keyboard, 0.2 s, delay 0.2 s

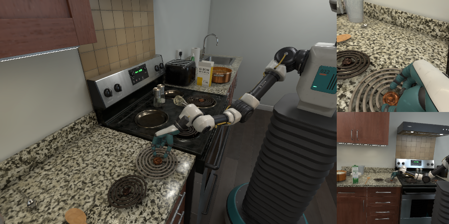R -40 525 563, -18 86 -47, -97 -8 23, 18, tips 15 23 125, 15 70 125, 6 43 74, -10 40 66, -22 39 59. Base. Camera 1494, 0 49 87, 100 1 0

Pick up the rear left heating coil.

> a2 f10 w2
